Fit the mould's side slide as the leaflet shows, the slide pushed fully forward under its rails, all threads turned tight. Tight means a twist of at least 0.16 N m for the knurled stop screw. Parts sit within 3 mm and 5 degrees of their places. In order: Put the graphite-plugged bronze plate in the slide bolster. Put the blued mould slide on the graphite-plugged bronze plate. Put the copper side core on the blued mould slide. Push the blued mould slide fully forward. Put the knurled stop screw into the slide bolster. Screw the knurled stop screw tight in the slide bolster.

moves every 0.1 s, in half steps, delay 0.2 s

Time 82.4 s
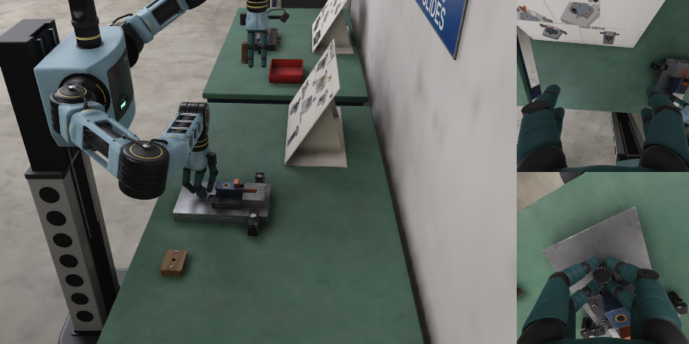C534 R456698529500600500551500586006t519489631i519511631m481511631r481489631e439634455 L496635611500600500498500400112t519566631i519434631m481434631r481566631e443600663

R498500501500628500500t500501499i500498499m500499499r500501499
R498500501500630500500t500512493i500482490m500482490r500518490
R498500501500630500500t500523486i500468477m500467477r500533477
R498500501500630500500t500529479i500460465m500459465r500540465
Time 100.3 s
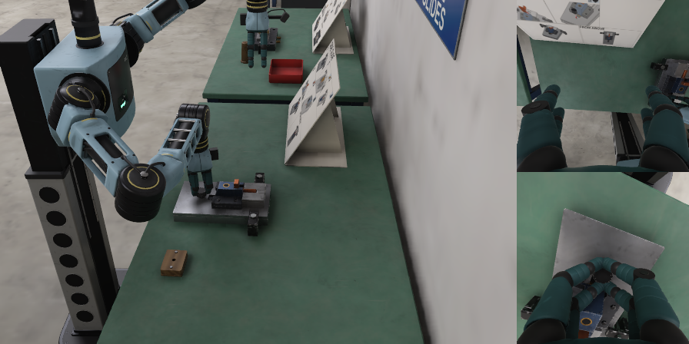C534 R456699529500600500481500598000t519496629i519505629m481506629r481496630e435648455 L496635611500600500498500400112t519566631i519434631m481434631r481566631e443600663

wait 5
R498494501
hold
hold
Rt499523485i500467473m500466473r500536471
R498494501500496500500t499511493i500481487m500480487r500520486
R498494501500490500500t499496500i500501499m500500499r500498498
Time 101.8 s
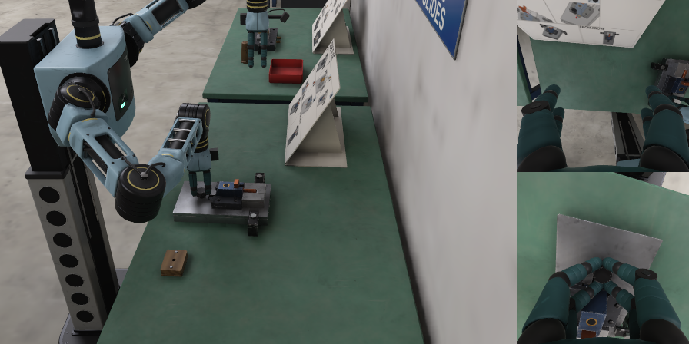C534 R456699529500600500481500598004t519489630i519509630m481509630r481491630e435649456 L496635611500600500498500400112t519566631i519434631m481434631r481566631e443600663

R497500499500376500500t500499500i500502500m500502500r500498500e506484498
R498500501500374500500i500499500
R498500501500374500500t500501500r500501500
R498500501500372500500i500499500
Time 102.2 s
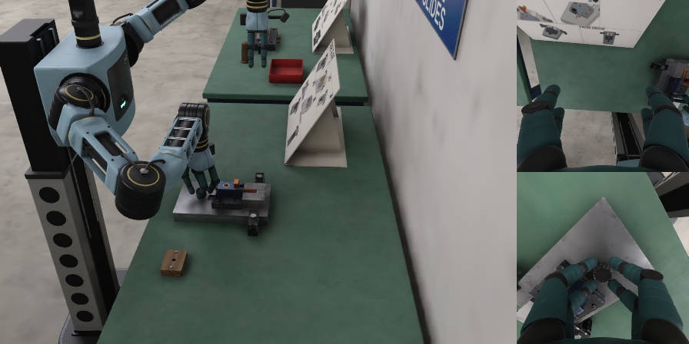C534 R456698529500600500422500563015t518485631i519516631m481515631r481485631e436647455 L496635611500600500498500400112t519566631i519434631m481434631r481566631e443600663

R497498499500372500500
R497498499500372500500e506482498
R498498501500374500500
R498500501500374500500
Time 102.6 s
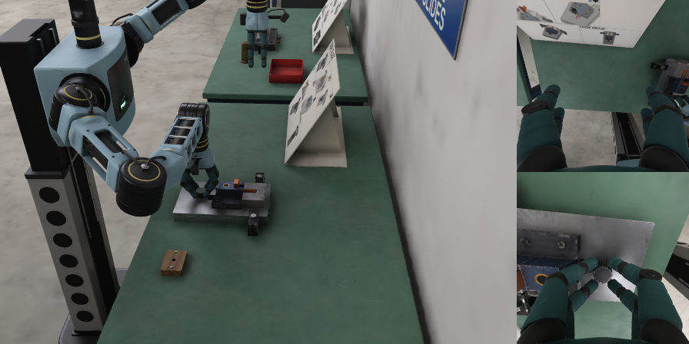C534 R456699529500600500401500489013t518486631i519514631m481515631r481485631e436645455 L496635611500600500498500400112t519566631i519434631m481434631r481566631e443600663

R498498501500374500500
R497498499502374499500
R498498501502372499500
R497500499500372500500
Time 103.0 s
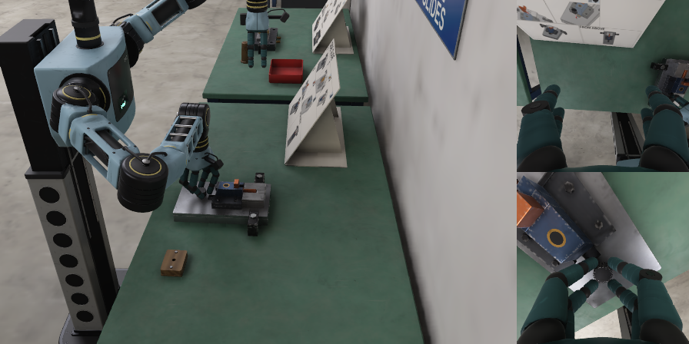C534 R456699529500600500438499421013t518486631i519514631m481515631r481485631e437642455 L496635611500600500498500400112t519566631i519434631m481434631r481566631e443600663

R499500498500374500500e504484501
R500498500500374500500
R498498501500374500500
R498498501502372499500
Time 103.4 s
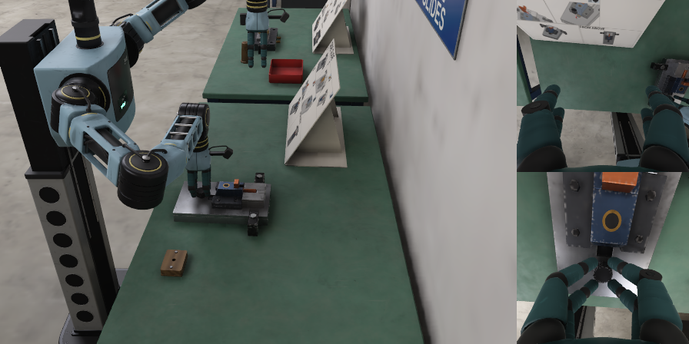C534 R456699529500600500513500401013t518486631i519514631m481515631r481485631e438640455 L496635611500600500498500400112t519566631i519434631m481434631r481566631e443600663

R497500499500372500500
R497500499500374500500
R498500501500374500500
R498498501500374500500
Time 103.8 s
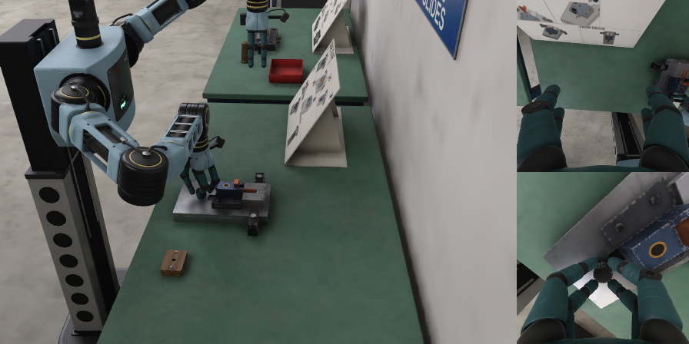C534 R456699529500600500580500440013t518486631i519514631m481515631r481485631e438638455 L496635611500600500498500400112t519566631i519434631m481434631r481566631e443600663

R498498501500372500500e504484501
R498498501500372500500
R499500498500380500500
R500500500500418500500
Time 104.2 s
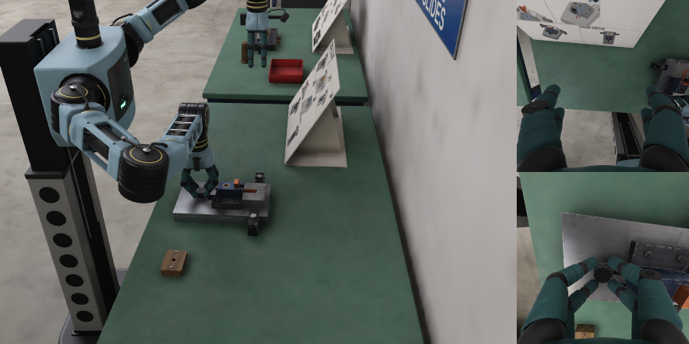C534 R456698529500600500599500514013t518486631i519514631m481515631r481485631e439636455 L496635611500600500498500400112t519566631i519434631m481434631r481566631e443600663

R497500499500460500500
hold
hold
hold
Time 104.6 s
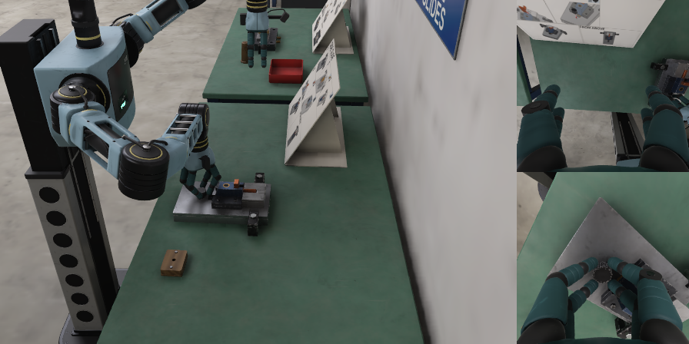C534 R456699529500600500582500557013t518486631i519514631m481515631r481485631e439635455 L496635611500600500498500400112t519566631i519434631m481434631r481566631e443600663

hold
hold
R500500500
R500502500
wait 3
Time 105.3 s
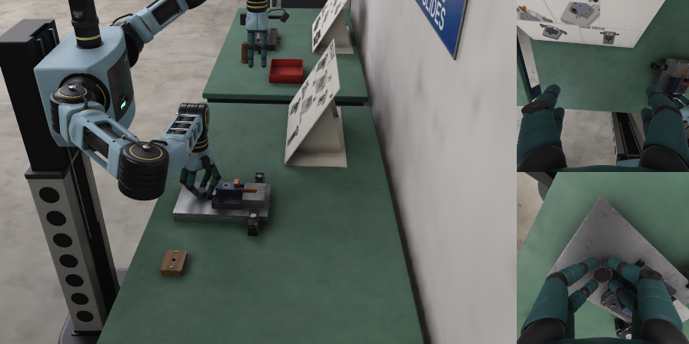C534 R456699529500600500582500557013t518486631i519514631m481515631r481485631e439635455 L496635611500600500498500400112t519566631i519434631m481434631r481566631e443600663

R497500499500504500500t500505500i500495500m500495500r500506500
R497500499500508500500
R497498499500518500500t500505500i500495500m500495500
R498498501500530500500t500506500i500495500m500494500r500506500
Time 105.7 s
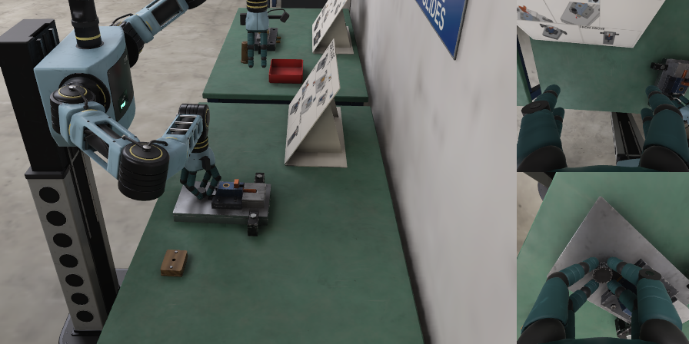C534 R456699529500600500583500556009t518488631i519513631m481513631r481488631e439635455 L496635611500600500498500400112t519566631i519434631m481434631r481566631e443600663

R498498501500560500500t500506500i500500499m500495500r500506500
R498500501500590500500t500502499i500498499m500498499r500502499
R498500501500612500500t500512493i500481490m500482490r500518490
R500500500500618500500t500523485i500465477m500467476r500532476
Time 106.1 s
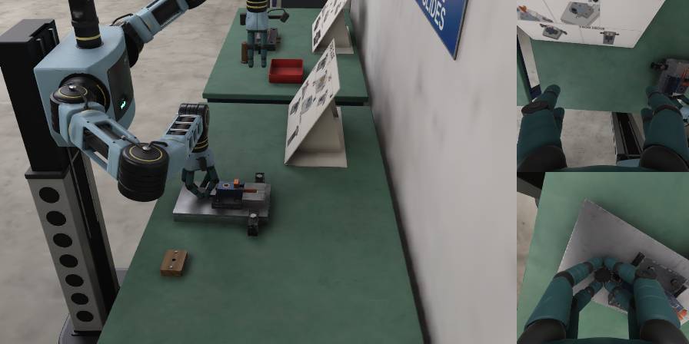C534 R456699529500600500594500533003t519492632i519511631m481509632r481492632e439636455 L496635611500600500498500400112t519566631i519434631m481434631r481566631e443600663

R500498500500620500500t500529479i500459466m500460465r500540465e497506499
R498498501499620498500
R498496501499620498500m500462467
R498496501500620500500t499526482
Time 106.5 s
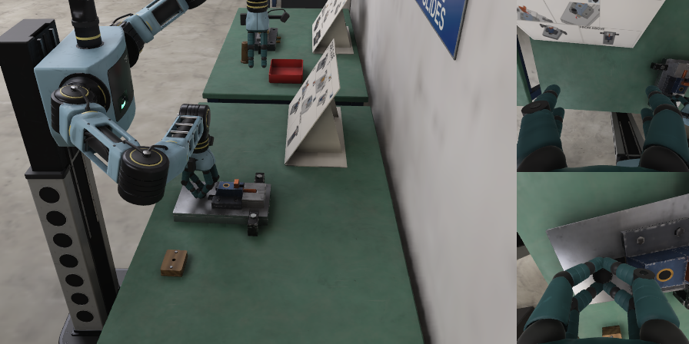C534 R456699529499600500592500461000t519496629i519505630m481505629r481495630e438638455 L496635611500600500498500400112t519566631i519434631m481434631r481566631e443600663

R498496501500620500500
R498496501499620498500e500504500
R498496501499620498500
R498496501499620498500
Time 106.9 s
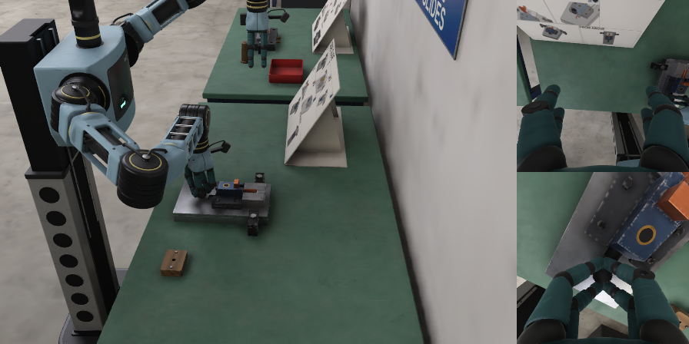C534 R456699529499600500541500409000t520496629i519505630m481505629r481495630e438639455 L496635611500600500498500400112t519566631i519434631m481434631r481566631e443599663

R498496501500620500500
R498496501500620500500
R498496501500618500500
R498496501500614500500
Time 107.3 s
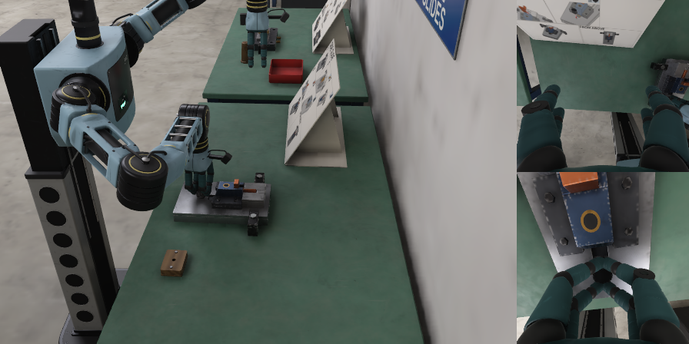C534 R456699529500600500468500405000t520496629i519505630m481505629r481495630e437641455 L496635611500600500498500400112t519566631i519434631m481434631r481566631e443600663

R498496501500594500500
R498496501500570500500
R498496501500552500500
R498496501500546500500t499524484i500464471m500464471r500536470e503496501
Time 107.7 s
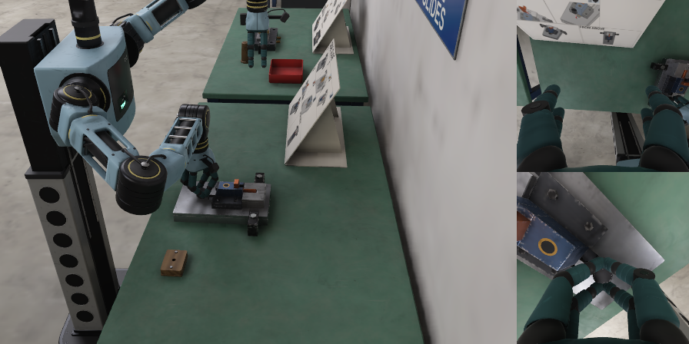C534 R456699529500600500417500444000t520496629i519505630m481505629r481495630e437643455 L496635611500600500498500400112t519566631i519434631m481434631r481566631e443600663

R500496500500544500500t499519489i500470479m500470479r500530478
R500496500498544501500t499518489i500471480m500471480r500529479
R497496499498544501500
R497498499499544498500t499521487i500468476m500467476r500533475
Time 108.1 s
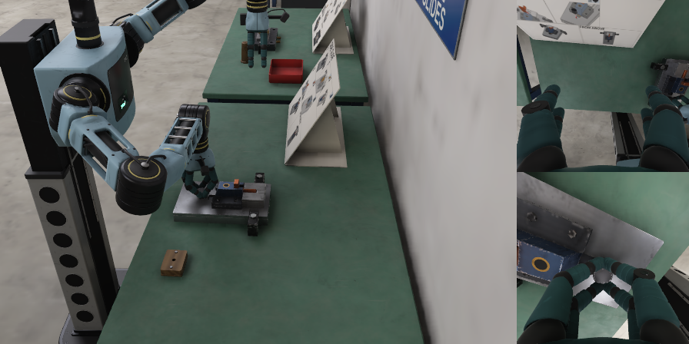C534 R456699529500600501404500471000t520496629i519505630m481505630r481495630e437643455 L496635611500600500498500400112t519566631i519434631m481434631r481566631e443600663

R497498499499544498500t499524484i500465472m500464471r500536471
R499496498500546500500t499526482i500462468m500461467r500538467
R499496498500546500500
R497496499500544500500
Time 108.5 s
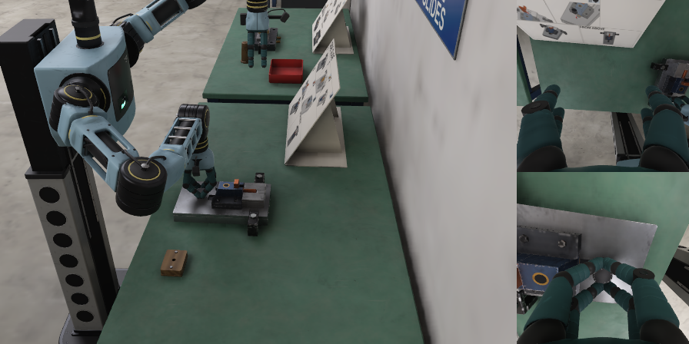C534 R456699529500600500400500498000t519495629i519505629m481506630r481496630e436644455 L496635611500600500498500400112t519566631i519434631m481434631r481566631e443600663

R497496499500534500500
R497496499500524500500m500461466
R497496499500518500500
R497500499500500500500
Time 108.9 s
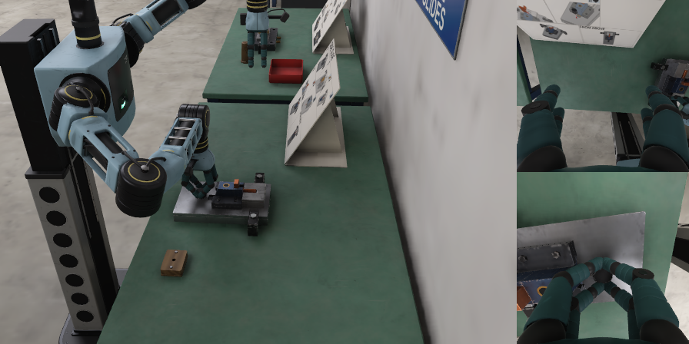C534 R456699529500600500402500522000t519495629i519504629m481506630r481497630e436645455 L496635611500600500498500400112t519566631i519434631m481434631r481566631e443600663

hold
hold
hold
hold
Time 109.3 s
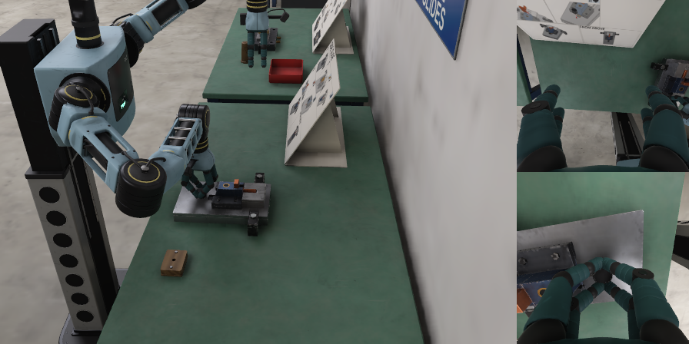C534 R456699529500600500403500523000t519495629i519504629m481506630r481497630e436645455 L496635611500600500498500400112t519566631i519434631m481434631r481566631e443600663

R497498499
Rt499522486i500468475m500466473r500532474
Rt499504495i500489491m500487490r500510491
Rt499483501i500515501m500513500r500484501
Rt499478502i500524502m500522501r500475502
Ri500527503r500473502
Rt500489501i500520501r500478501
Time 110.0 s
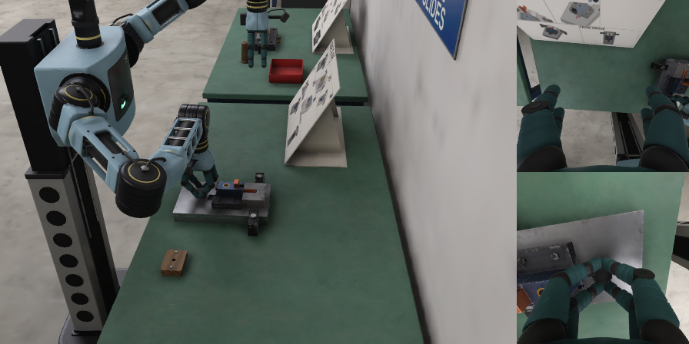C534 R456700529500600500403500523000t519491628i519504628m481508629r481495628e436645455 L496635611500600500498500400112t519566631i519434631m481434631r481566631e443600663

Ri500508500r500492500
Rt500499500i500501500r500498500
R500498500
R500494500
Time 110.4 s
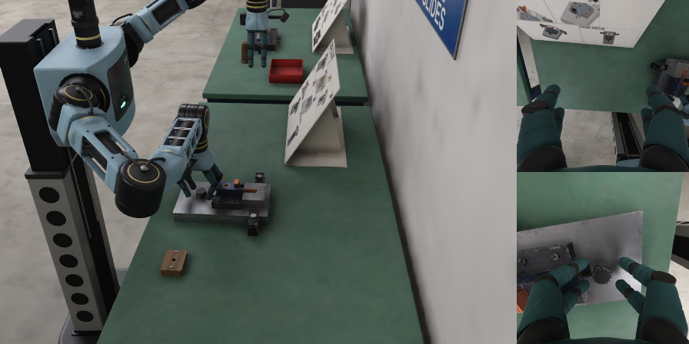C534 R456699529500600500403500523042t518472631i519530631m481527631r481472631e436645455 L496635611500600500498500400112t519566631i519434631m481434631r481566631e443600663

R500488500r500499501
R498480501
R498464501
R498444501r500501500
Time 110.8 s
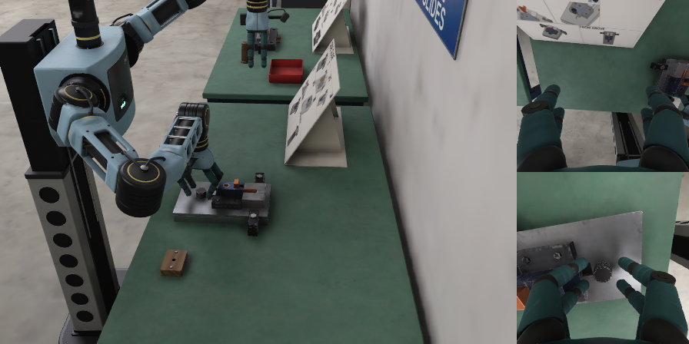C534 R456698529500600500403500523041t518472631i519529631m481528631r481471631e436645455 L496635611500600500498500400112t519566631i519434631m481434631r481566631e443600663

R498426501
R497412499
R497418499
R498436501
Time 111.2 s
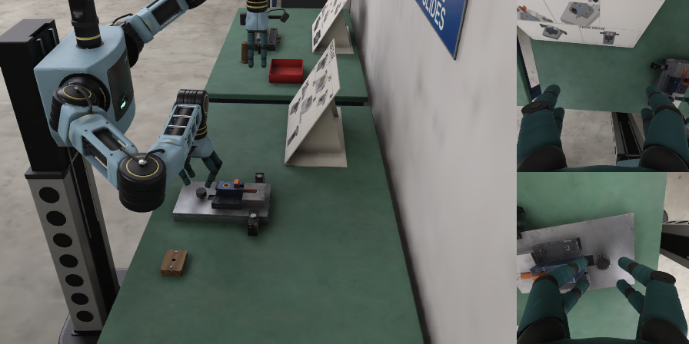C534 R456688529500600500403500523041t518472631i519528631m481528631r481471631e437642455 L496635611500600500498500400112t519566631i519434631m481434631r481566631e443600663

R498462501
hold
hold
hold
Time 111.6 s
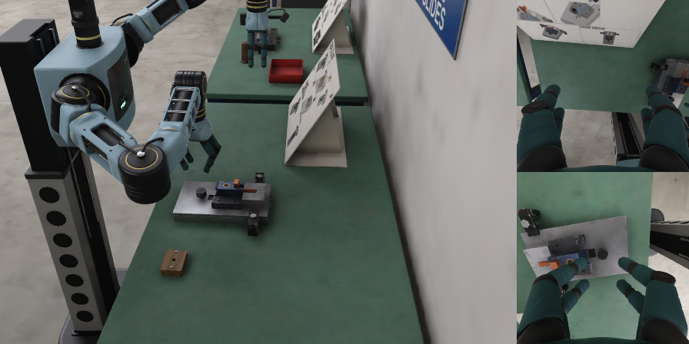C534 R456677529500600500403500523041t518472631i519528631m481528631r481472631e439637456 L496635611500600500498500400112t519566631i519434631m481434631r481566631e443600663

hold
hold
hold
hold
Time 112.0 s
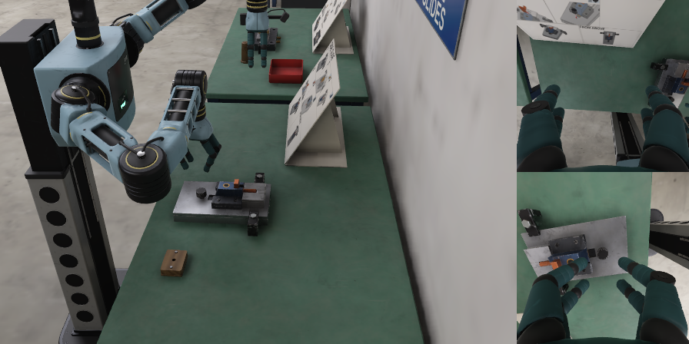C534 R456677529500600500403500523041t518472631i519528631m481528631r481472631e440637456 L496635611500600500498500400112t519566631i519434631m481434631r481566631e443600663

hold
hold
hold
